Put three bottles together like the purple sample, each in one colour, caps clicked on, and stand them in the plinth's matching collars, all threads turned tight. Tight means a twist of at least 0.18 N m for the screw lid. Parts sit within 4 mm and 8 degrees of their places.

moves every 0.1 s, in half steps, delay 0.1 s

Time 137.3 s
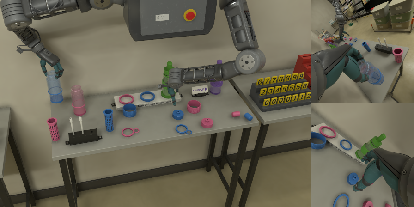C538 R526763601511599503487498599086t515496625i524597626m507597626r490540566e599671545 L375730605499600500403500524043t515484624i524427625m506426625r490458557e372626550

R543572440500528510500 L547408511500496500500
R540572443500526510500 L566428515498494500500
R534568452500522510500 L584450519499494498500
R523552470501514506500e495518521 L595480522499492498500
R510534484500508502500e502520529 L599504523498492500500
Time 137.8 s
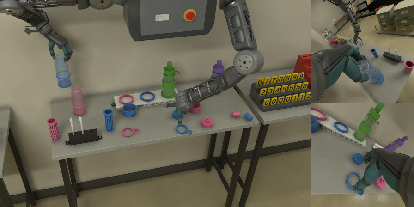C538 R537783585502600501511498599086t515496625i524597626m507597626r490540566e596671545 L390709608500600498402500520043t515484624i524427625m506426625r490458556e371611545

R505518497 L603516526498492500500
L601520525500492498500
R500500500 L600522527502492499500
L600524531502492499500
L597524535504492499500
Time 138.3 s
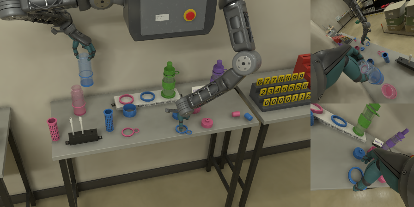C538 R538788583501600501514499599086t515496625i524597626m507597626r490540566e596674549 L417712615500600498401500513043t515484624i524427625m506426625r490458556e371621549

L594526536504492499500
L594528538504494499500
L596530538504494499500e523570544
L594532538504494499500
L592534538504496499500
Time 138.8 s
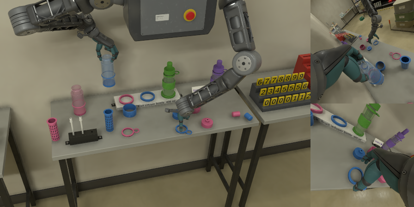C538 R538788583501600501514499599086t515496625i524597626m507597626r490540566e596674548 L446721627500600501400500505043t515484624i524427625m506426625r490458556e378644562

L592536536502496500500
L590538535
L590540535
L591542533498500500500
L589546533
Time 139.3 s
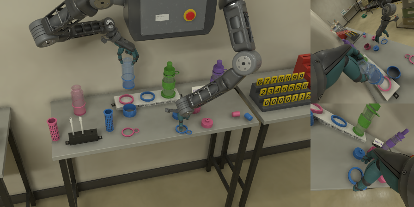C538 R538788583501600501514499599086t515496625i524597626m507597626r490540566e596674548 L469730636500600502400500503043t515484624i524427625m506426625r490458556e389660573

L585548532498502500500
L574552527
L559554522
L534544512500500500500
L513528505
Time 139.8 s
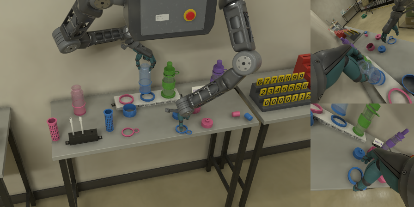C538 R538788584501600501514499599086t515496625i524597626m507597626r490540566e596674548 L490744644500600500400500504043t515484624i524427625m506426625r490458556e407673585

L502512500
hold
hold
hold
L500508502
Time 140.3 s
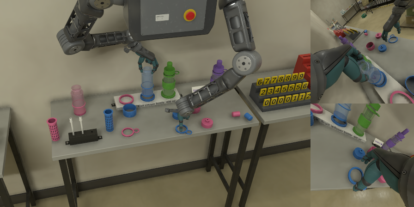C538 R538788583501600501514499599086t515496625i524597626m507597626r490540566e596674548 L492748644500600500400500504043t515484624i524427625m506426625r490458556e409674586

L501516504
L501516502
L500512500
L500512500
L500512500
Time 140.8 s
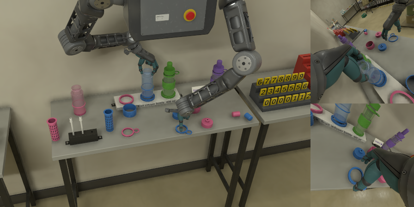C538 R538788583501600501514499599086t515496625i524597626m507597626r490540566e596674548 L492751645500600500400500504043t515484624i524427625m506426625r490458556e411675586

L500510500
L500508500
L500506500
L500502500
hold
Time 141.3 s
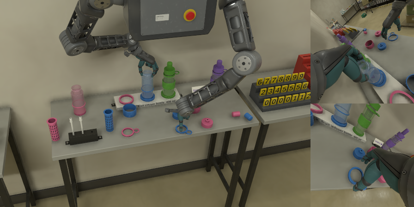C538 R538788583501600501514499599086t515496625i524597626m507597626r490540566e596674548 L492754645500600500400500504043t515484624i524427625m506426625r490458556e412676586

hold
L500502500
L500504500t501483498i498509499m501509498r500499500
L500504500t500494500i499503500m500503500r500499500
Lt500501500i500499500m500499500r500501500
Lt500503500i501497500m499497500r500501500
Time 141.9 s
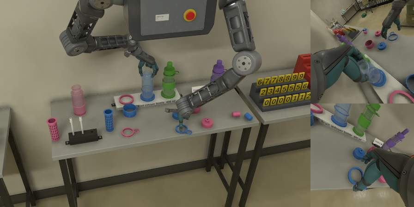C538 R538788583501600501514499599086t515496625i524597626m507597626r490540566e596674548 L492755645500600500400500504045t515485625i524427626m506425626r490457556e412676586

L500498500t500504500i501495500m500495500
L500486500t500512500i500485500m500486500r500501504
L499470498t500504500i499493500m500494500r500501505
L490452490494496501500t500512500i499485500m500486500r500502506
L481444477488492499500t500512500i500486500m500487500r500501506e461478491
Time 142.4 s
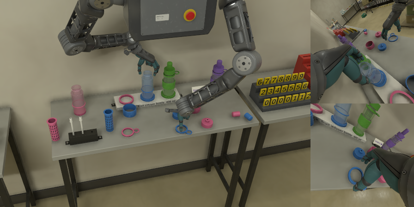C538 R538788584501600501514499599086t515496625i524597626m507597626r490540566e596674548 L492750644500600499400500504065t515494625i524415626m506414626r490459560e410675586

L466456459482486500500
L454482442473484500500t500504499r500500503
L451516435467486499500
L450544439468486497500r500500501
L455568446468486497500
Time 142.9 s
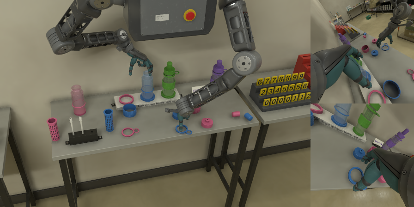C538 R538788584501600501514499599086t515496625i524597626m507597626r490540566e596674548 L481745630502597477400500491089t515505624i524400626m506401626r490460565e400670579

L459582454468488497500
L465588463468488495500
L466590468468486495500
L469590472472486496500
L474584478477488495500
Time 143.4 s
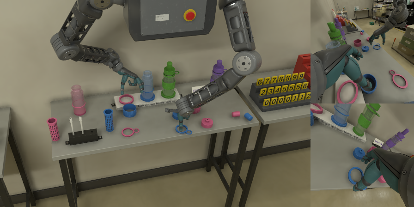C538 R538788583501600501514499599086t515496625i524597626m507597626r490540566e596674548 L471768617512586450402500478090t515506624i524400626m506401626r490460566e405675576

L483564486486492497500
L490542491494496501500
L495522497498498501500
hold
hold
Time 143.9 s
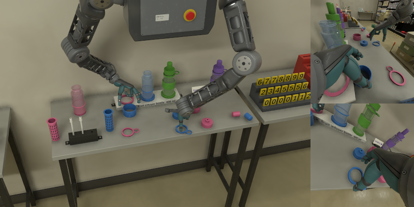C538 R538788583501600501514499599086t515496625i524597626m507597626r490540566e596674548 L469780614517580443404500473090t515506624i524400626m506401626r490460566e415680579

hold
L498508500
L500518500
L502530500
L500536502
L500534500
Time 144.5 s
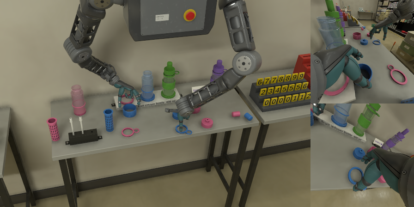C538 R538788583501600501514499599086t515496625i524597626m507597626r490540566e596674548 L469784614516580443404500473090t515506624i524400626m506401626r490460566e418681581

L500530500
L500526500
L500520500t500494501i500504500m500504500
L500510500
L500502500500502500500t500495500i500504500m500504500
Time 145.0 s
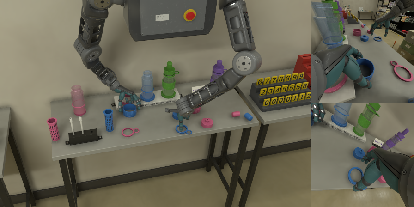C538 R538788584501600501514499599086t515496625i524597626m507597626r490540566e596674548 L469792614517580443404500473088t515504624i524402626m506402626r490460566e428683587

Lt500497500i500503500m500504500
L500500500500500500500t500497500i500504500m500504500
Lt500496500m500504500
Li500503500m500505500
Lt500497500i500503500m500505500
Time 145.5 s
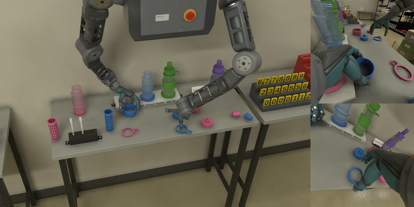C538 R538788583501600501514499599086t515496625i524597626m507597626r490540566e596674548 L469792614516580443404501473073t515497625i524409626m506409626r490460566e429683587

Lt500502500i500503500m500500499
Li500504500
hold
Li500499500
L500498500t500493500i500501500m500504500r500500499
L500484502t500486500i499505500m500507500r500500497
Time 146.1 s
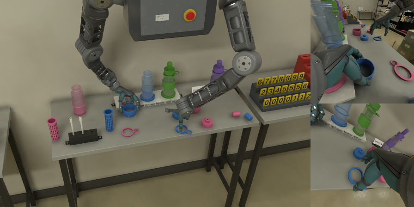C538 R538788583501600501514499599086t515496625i524597626m507597626r490540566e596674548 L469792614516580443404500473073t515499625i524412626m506410625r490460566e429683587

L498468500t501482500i499508500m500509500
L498452500500496500500i499508500r500500497
L498442500500492500500t501483500i499510500m500510499r500500497
L496446499496482499500
L494456501495470497500r500500497
